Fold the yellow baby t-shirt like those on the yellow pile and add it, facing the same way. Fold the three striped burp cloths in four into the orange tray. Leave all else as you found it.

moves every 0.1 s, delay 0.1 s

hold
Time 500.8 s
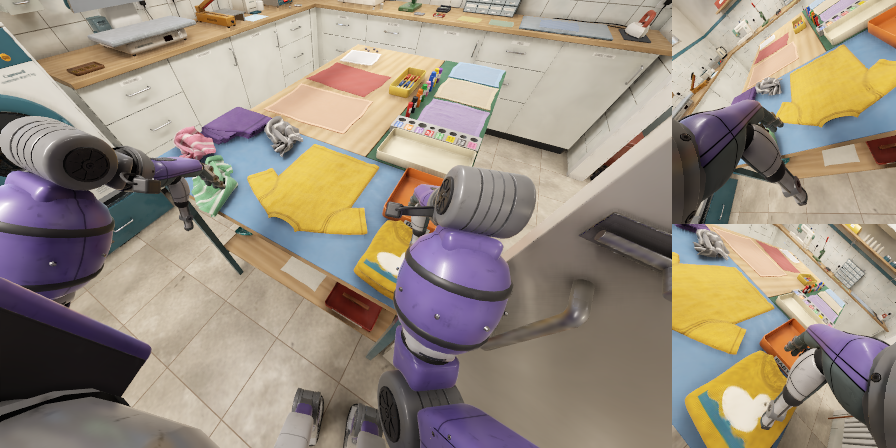C553 R538594316500600500521500598096t515488623i521606624m504606625r487607622e528601245 L429590329500600500479500402096t515512623i521394624m504394625r487393622e398585251

Re505501500
Re512502501
hold
hold
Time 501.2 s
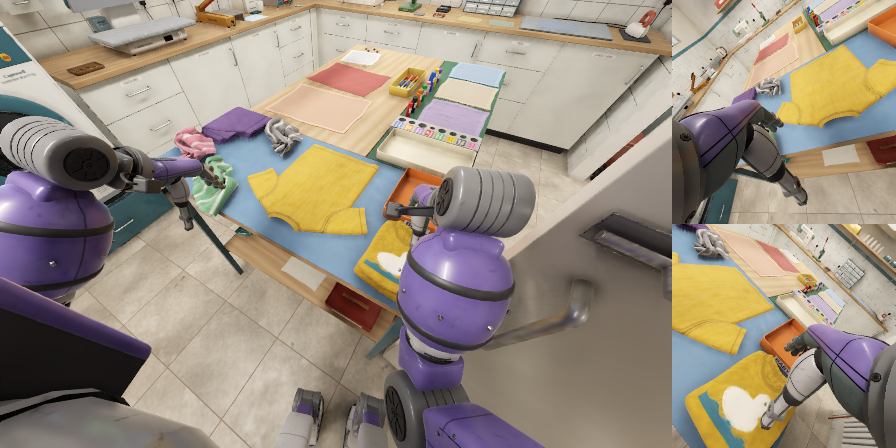C553 R538594316500600500521500598096t515488623i521606624m504606625r487607622e531602245 L429590329500600500479500402096t515512623i521394624m504394625r487393622e398585251

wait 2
B501502499
B502505497
B504509495
B505513494
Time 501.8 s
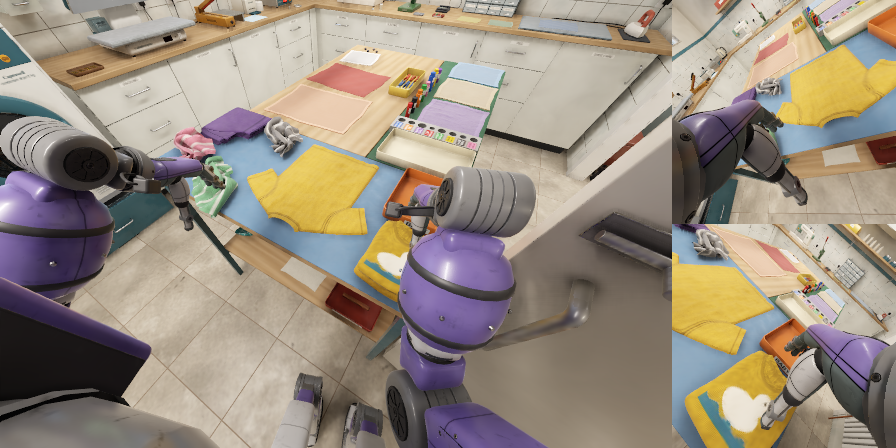C553 R538594316500600500521500598096t515488623i521606624m504606625r487607622e531602245 L429590329500600500479500402096t515512623i521394624m504394625r487393622e398585251

B507517492
B509520490
B510523488
B511526486
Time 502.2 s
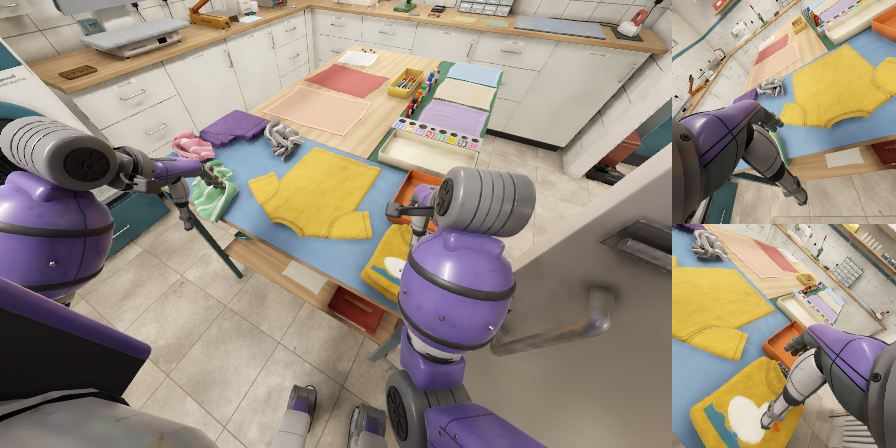C553 R538594316500600500521500598096t515488623i521606624m504606625r487607622e531602245 L429590329500600500479500402096t515512623i521394624m504394625r487393622e398585251

B512529485
B513532484
B514533483
B516536481
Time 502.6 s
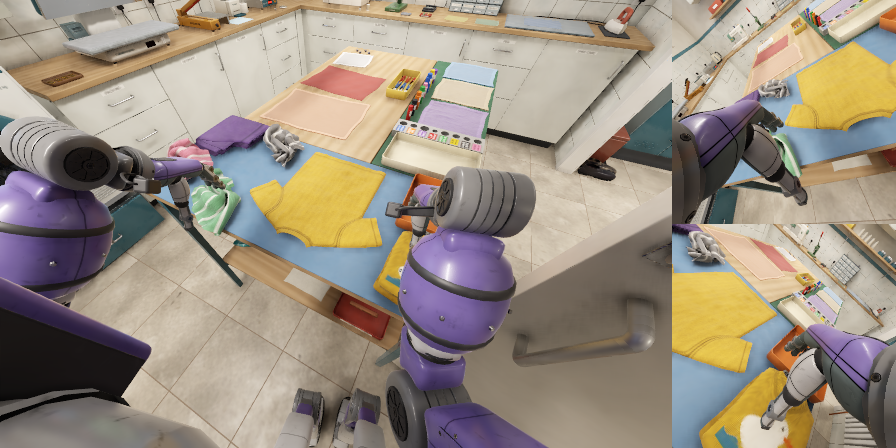C553 R538594316500600500521500598096t515488623i521606624m504606625r487607622e529602246 L429590329500600500479500402096t515512623i521394624m504394625r487393622e397585253

B516536481
B517538480
B517539480
B517539479
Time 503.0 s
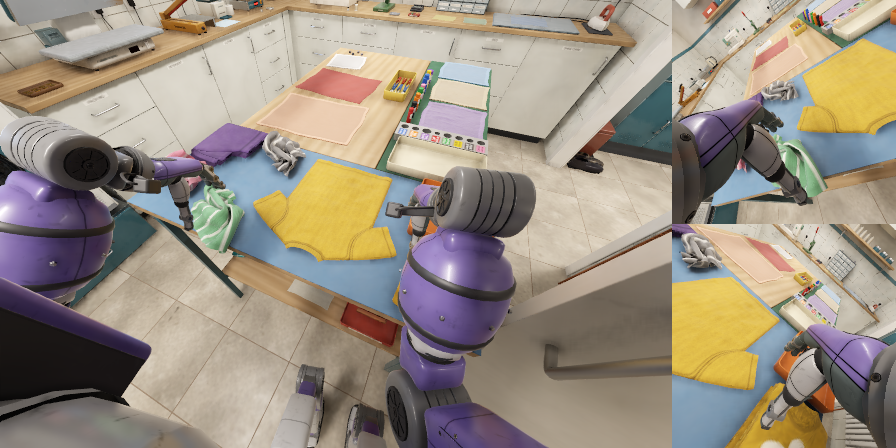C553 R538594316500600500521500598096t515488623i521606624m504606625r487607622e529602246 L429590329500600500479500402096t515512623i521394624m504394625r487393622e397585253

B517539479
B517539479
B517539480
B516537481
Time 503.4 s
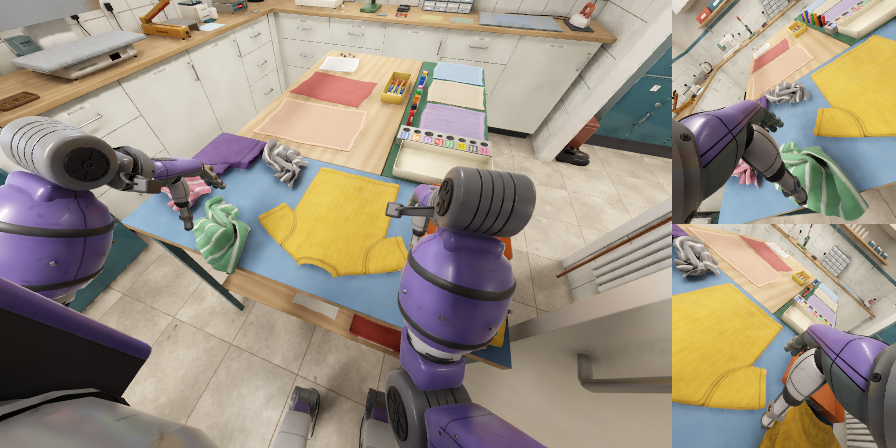C553 R538594316500600500521500598096t515488623i521606624m504606625r487607622e529602246 L429590329500600500479500402096t515512623i521394624m504394625r487393622e397585253

B515535482
B514534482
B514533483
B513530485
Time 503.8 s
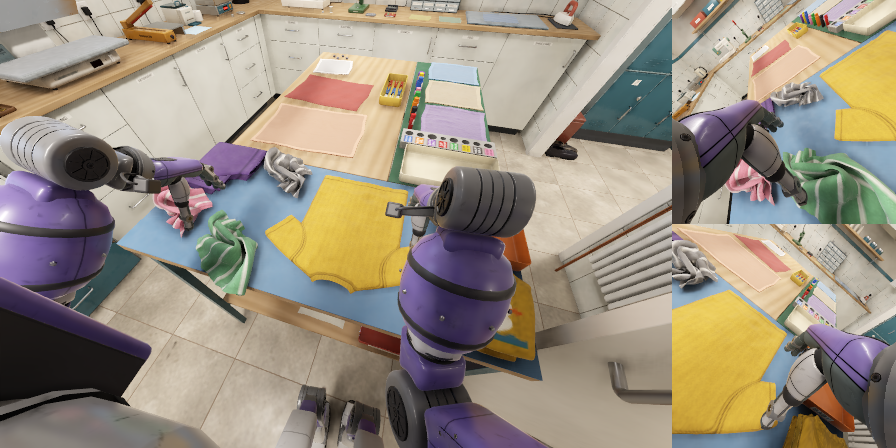C553 R538594316500600500521500598096t515488623i521606624m504606625r487607622e531602245 L429590329500600500479500402096t515512623i521394624m504394625r487393622e398585251

B512528486
B510524487
B509520489
B507517491
